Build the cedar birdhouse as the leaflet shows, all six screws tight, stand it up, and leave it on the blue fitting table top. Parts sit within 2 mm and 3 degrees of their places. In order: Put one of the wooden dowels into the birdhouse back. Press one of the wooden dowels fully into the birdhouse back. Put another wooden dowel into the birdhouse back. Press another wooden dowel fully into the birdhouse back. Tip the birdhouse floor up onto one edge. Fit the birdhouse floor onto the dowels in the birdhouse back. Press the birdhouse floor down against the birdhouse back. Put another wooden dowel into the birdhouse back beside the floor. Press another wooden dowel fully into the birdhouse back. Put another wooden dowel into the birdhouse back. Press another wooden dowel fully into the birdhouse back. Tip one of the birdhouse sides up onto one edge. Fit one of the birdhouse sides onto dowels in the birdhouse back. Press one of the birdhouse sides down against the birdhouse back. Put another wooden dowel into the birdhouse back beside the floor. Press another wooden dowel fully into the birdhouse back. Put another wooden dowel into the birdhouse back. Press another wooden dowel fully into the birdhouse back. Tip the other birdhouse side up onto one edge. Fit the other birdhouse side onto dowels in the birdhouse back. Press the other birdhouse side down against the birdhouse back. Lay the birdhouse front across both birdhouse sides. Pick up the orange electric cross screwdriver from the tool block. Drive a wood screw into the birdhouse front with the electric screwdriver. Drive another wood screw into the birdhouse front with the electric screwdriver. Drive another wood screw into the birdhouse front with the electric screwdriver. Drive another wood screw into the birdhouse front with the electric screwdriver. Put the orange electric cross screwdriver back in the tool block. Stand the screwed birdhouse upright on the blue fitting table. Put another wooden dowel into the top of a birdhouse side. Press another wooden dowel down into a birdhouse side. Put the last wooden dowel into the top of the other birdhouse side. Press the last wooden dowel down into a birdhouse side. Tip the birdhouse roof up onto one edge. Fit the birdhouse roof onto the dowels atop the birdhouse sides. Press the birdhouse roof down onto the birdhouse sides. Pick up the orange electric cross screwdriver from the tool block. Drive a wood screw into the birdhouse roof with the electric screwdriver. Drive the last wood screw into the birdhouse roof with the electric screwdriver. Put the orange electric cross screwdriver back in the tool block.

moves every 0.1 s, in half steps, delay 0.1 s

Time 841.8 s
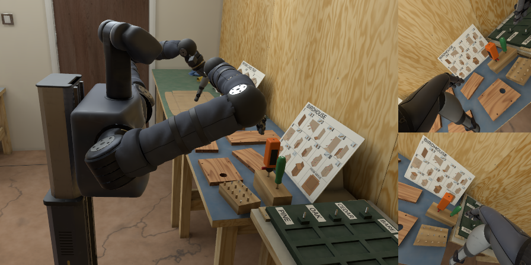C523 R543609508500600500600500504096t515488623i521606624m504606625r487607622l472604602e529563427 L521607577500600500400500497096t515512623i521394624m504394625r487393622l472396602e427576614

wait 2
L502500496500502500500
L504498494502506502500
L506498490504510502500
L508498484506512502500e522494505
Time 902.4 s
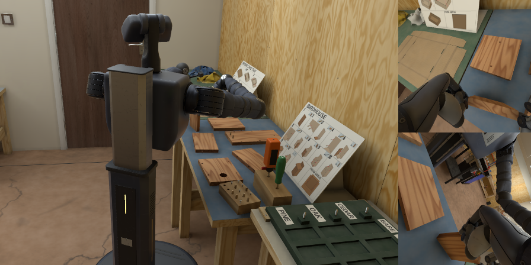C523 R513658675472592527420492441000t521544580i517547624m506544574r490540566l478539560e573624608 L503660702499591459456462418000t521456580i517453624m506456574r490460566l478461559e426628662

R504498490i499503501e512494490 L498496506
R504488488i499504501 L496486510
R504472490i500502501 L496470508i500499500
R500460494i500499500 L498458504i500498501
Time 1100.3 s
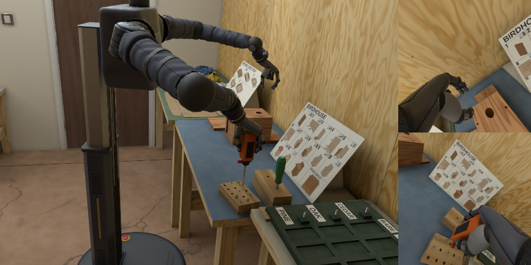C523 R552635527500600501595500530036t516522624i520572625m504572625r487572622l472568609e502562446 L597613664494600500402494480039t515481624i524426625m507425626r490460566l478461559e503553692

R498496498t500535488r501493498
R500486498
R500470500
R500454502
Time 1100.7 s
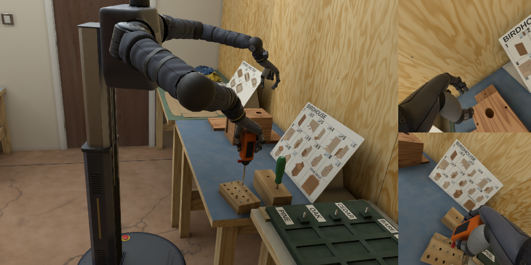C523 R552634526500600501596500530036t516522624i520572625m504572625r488572622l472568609e502562446 L597613663494600500402494481039t515481624i524426625m507425626r490460566l478461559e503554692

R498444502e502466496
R500440500
R500448500
R500462500
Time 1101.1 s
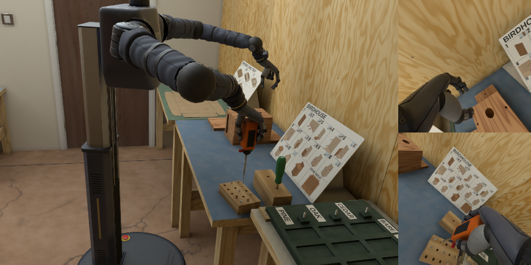C523 R552623526500600501595500530036t516522624i520572625m504572625r488572622l472568609e502556444 L597613663494600500402494481039t515481624i524426625m507425626r490460566l478461559e503553692

R498478500
R500490500
R500496500
hold
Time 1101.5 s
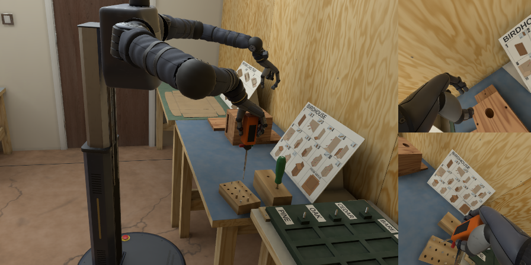C523 R552619526500600501595500530036t516522624i520572625m504572625r488572622l472568609e502553444 L597613663494600500402494481039t515481624i524426625m507425626r490460566l478461559e503553692

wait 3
B500500503
B501500510
B503500522
B504500535
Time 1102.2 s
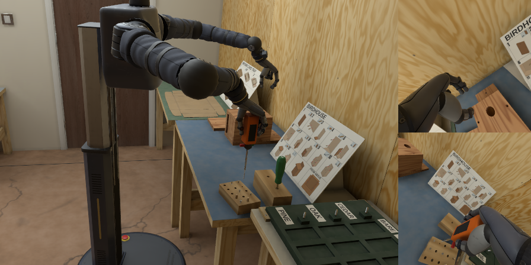C523 R553619528500600501595500531036t516522624i520572625m504572625r488572622l472568609e503553444 L595613666494600500402494479039t515481624i524426625m507425626r490460566l478461559e502553693

L500502504 B505500546
R500498506 L498502506 B506500555
B507500563
L496500502 B508501570
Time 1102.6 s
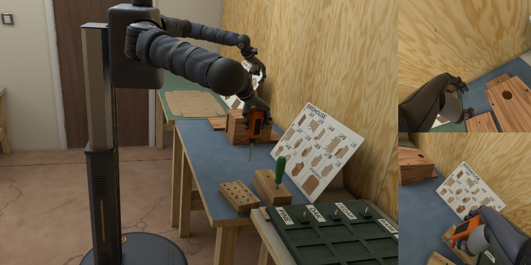C523 R560619545500600501589500545036t516522624i520572625m504572625r488572622l472568609e520553453 L582613688494600500406494465039t515481624i524426625m507425626r490460566l478461559e487553700

B508501575
B509501579
B509501580
L498498502 B509501580
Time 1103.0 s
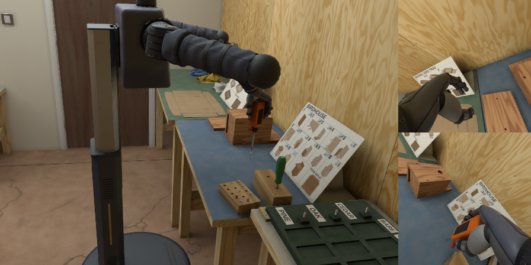C523 R565619573500600501577500563036t516522624i520572625m504572625r488572622l472568609e546553474 L555613717494600498417494445039t515481624i524426625m507425626r490460566l478461559e460553707

Rt499535488i500477494 B508501577
R498496500 B508501574
B508501568
B507501561
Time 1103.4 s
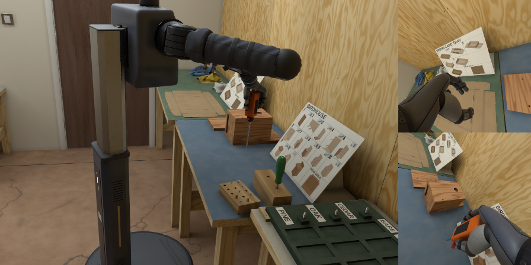C523 R564619601499600500561500579036t515521624i521572626m504572625r488572622l472568609e568553501 L522613739495600497431494428039t515481624i524426625m507425626r490460566l478461559e431553709

L502500498 B506500552
B504500542
R500498496 B503500531
L500498496 B502500520
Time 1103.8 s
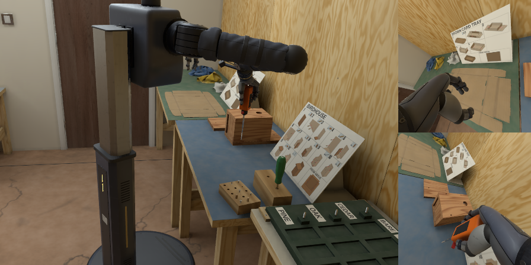C523 R560619619499600500549500587036t514521624i521572626m504572625r488572622l472568609e580553523 L498613749495600496442494419039t515481624i524426625m507425626r490460566l478461559e411553706

L502498496 B501500509
R502498496 L504498496
hold
hold
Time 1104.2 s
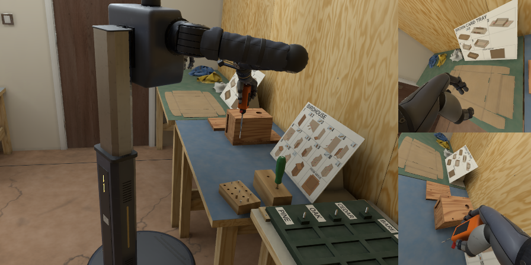C523 R559619622499600500547500588036t514521624i521572626m504572625r488572622l472568609e582553528 L495613750495600496444494417039t515481624i524426625m507425626r490460566l478461559e407553704

Rt501536487i500478493r500493498
hold
hold
L500500500
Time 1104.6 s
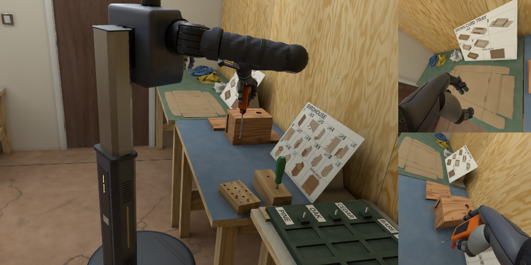C523 R559619621499600500547500588036t514521624i522572626m504572625r488572622l472568609e582553527 L495613750495600496444494417039t515481624i524426625m507425626r490460566l478461559e407553704

hold
hold
hold
R504478510500496500500t502536488
R507456522500490500500
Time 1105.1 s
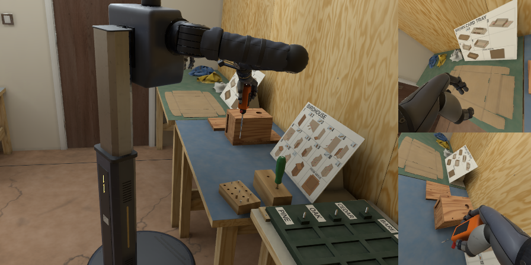C523 R559619621499600500547500588036t514521624i522572626m504572625r487572622l472568609e582553527 L495613750495600496444494417039t515481624i524426625m507425626r490460566l478461559e407553704

R515434536500484500500
R517422544500482498500
R521418550500480498500
R521426556500476500500e503456534 Le500502500
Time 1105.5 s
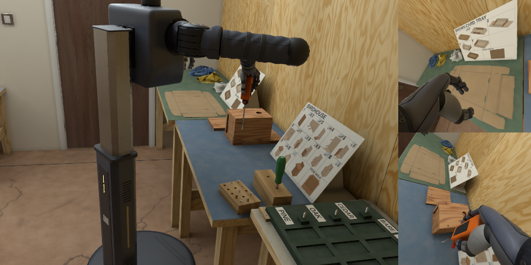C523 R562607628500600500538500593036t515521624i522572626m504572625r487572622l472568609e583547530 L495613750495600496444494417039t515481624i524426625m507425626r490460566l478461559e407553704

R527446565500472500500e501464546
R530468573500470498500
R534484579502468498500t503536487
R534492585502464500500
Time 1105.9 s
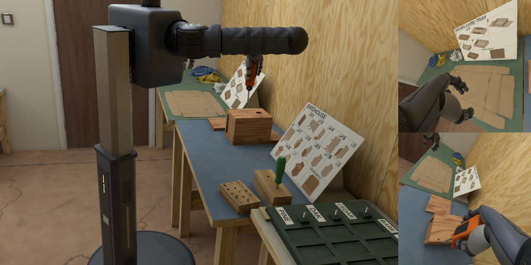C523 R568596642500600500519500598036t515521624i522572626m504572625r487572622l472568609e583540540 L495613750495600496444494417039t515481624i524426625m507425626r490460566l478461559e407554704

R534498585500464500500
R534498585502464498500
R534500581502464498500
R534498579500466498500
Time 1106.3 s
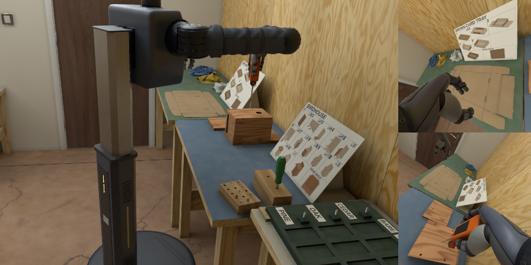C523 R575595660500600500493500600036t515521624i522572626m504572625r487572622l472568609e581543557 L495613750495600496444494417039t515481624i524426625m507425626r490460566l478461559e407554704

R529498565500472496500
R521498548502480496500e474508565
R511498524502488498500e485500538
R504496506 Le500496500
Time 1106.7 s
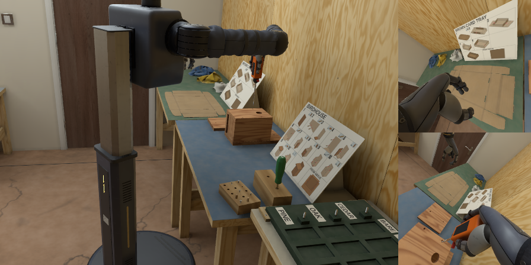C523 R581595675501600500472500596036t515521624i522572626m504572625r487572622l472568609e575548574 L495613751495600496444494417039t515481624i524426625m507425626r490460566l478461559e407554704

hold
hold
hold
hold
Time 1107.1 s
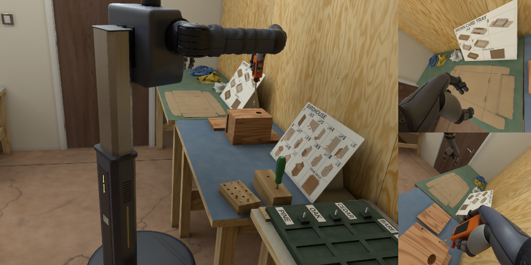C523 R581595675501600501470500595036t515521624i522572626m504572625r487572622l472568609e575547576 L495613750495600496444494417039t515481624i524426625m507425626r490460566l478461559e407553704

hold
R496504500
R494510500
R494516498
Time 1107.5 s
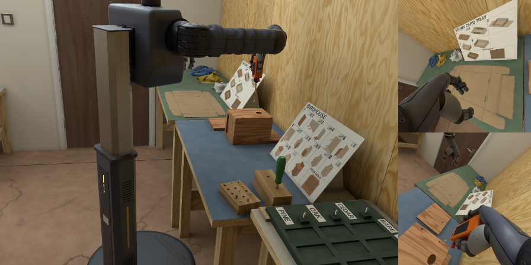C523 R581596676501600501470500595036t515521624i522572626m504572625r487572622l472568609e575547576 L495613750495600496444494417039t515481624i524426625m507425626r490460566l478461559e407553704

R496516500
R498516500t504536487i498478493m500489497r501493498
R500514500
R500508498
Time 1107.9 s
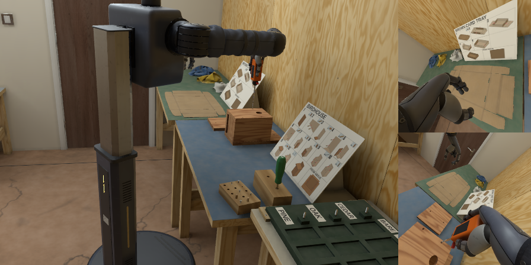C523 R580600676501600501470500595036t516521624i521572626m504572625r488572621l472568609e575549576 L495613750495600496444494417039t515481624i524426625m507425626r490460566l478461559e407553704

R500504498
R500506498
hold
hold
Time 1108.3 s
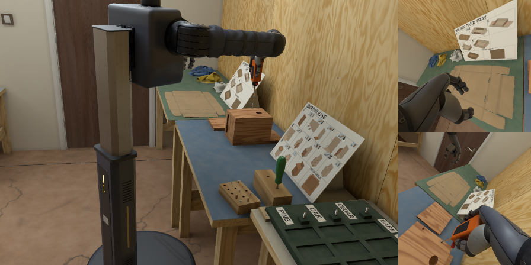C523 R580600676501600501470499595036t516521624i520572626m504572625r488571621l472568609e575550576 L495613750495600496444494417039t515481624i524426625m507425626r490460566l478461559e407553704

R500498500
R500492498t501536487r500495499
R500484500
R500474500
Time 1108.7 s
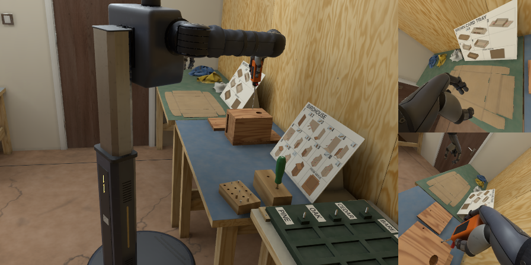C523 R580601676501600500470500595036t517521624i520572626m504572625r488571621l472568609e575550576 L495613750495600496444494417039t515481624i524426625m507425626r490460566l478461559e407553704

R498474500
R498480498
R498488498
R500494500
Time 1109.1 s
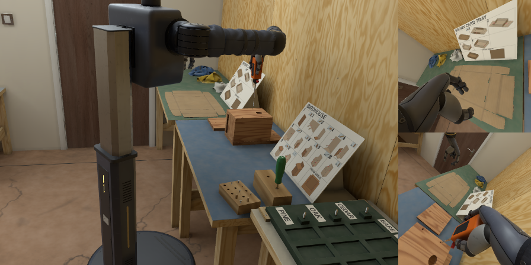C523 R580597676501600501470500595036t517521624i520572626m504572625r487571621l472568609e575548576 L495613750495600496444494417039t515481624i524426625m507425626r490460566l478461559e407553704

R500496500
hold
hold
hold
Rt500535487
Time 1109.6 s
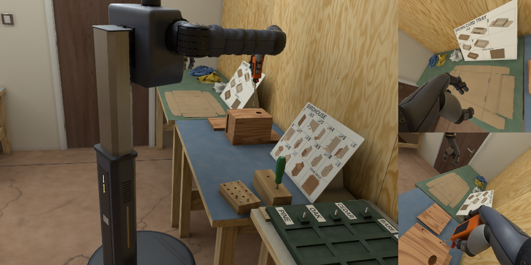C523 R580596676501600501470500595036t517521624i520572626m504572625r487571621l472568609e575548576 L495613750495600496444494417039t515481624i524426625m507425626r490460566l478461559e407553704

hold
hold
R502500500500500502500
R504500500
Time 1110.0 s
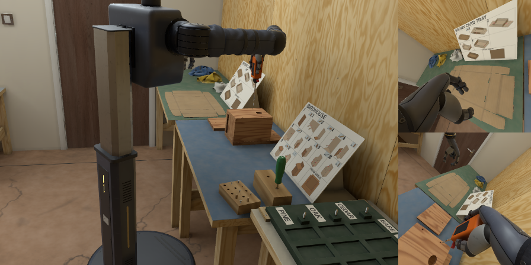C523 R580596676501600501470500595036t516521624i520572626m504572625r487571621l472568609e575548576 L495613750495600496444494417039t515481624i524426625m507425626r490460566l478461559e407553704

R504502500498500504500
R504502500
hold
hold
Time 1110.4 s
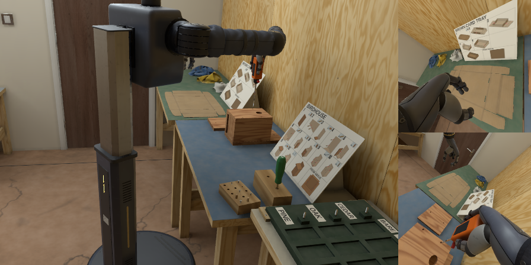C523 R581597676498600500470500595036t516521624i520572626m504572625r487571621l472568609e574549577 L495613750495600496444494417039t515481624i524426625m507425626r490460566l478461559e407553704

Rt499535488
hold
hold
hold
hold
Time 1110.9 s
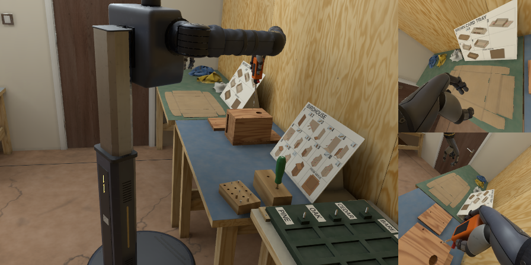C523 R581597676498600499470500595036t515521624i520572626m504572625r487572621l472568609e574549577 L495613750495600496444494417039t515481624i524426625m507425626r490460566l478461559e407553704

R498502498
R496506498
R496512498
R496512500
R498512500
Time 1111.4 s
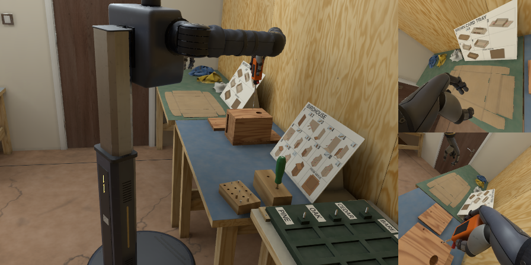C523 R581599676498600499470500595036t515521624i520572626m504572625r487572621l472568609e574550577 L495613750495600496444494417039t515481624i524426625m507425626r490460566l478461559e407553704

R498510500
hold
R498500498
R500498498
